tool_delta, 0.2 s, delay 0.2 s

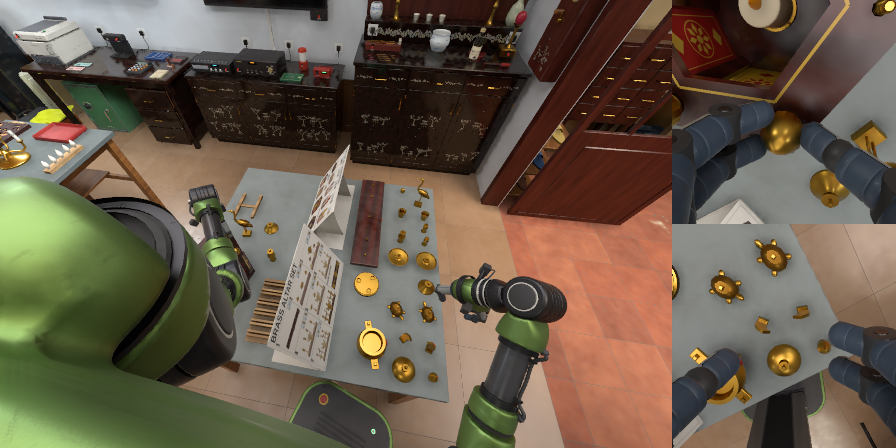R 315 674 244, 10 99 14, 84 0 -55, 53, tips 0 -36 145, 12 35 146, -12 34 146. L -428 836 584, 11 98 -15, -57 19 80, 16, tips 0 18 145, 12 -15 147, -12 -17 147. Base. Head 28 53. Camera 1820, 0 80 60, 100 0 0

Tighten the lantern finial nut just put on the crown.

R500500500500500500501i500500500m500500500 L500500499500495478502t500502500i500498500m500498500 B500500500
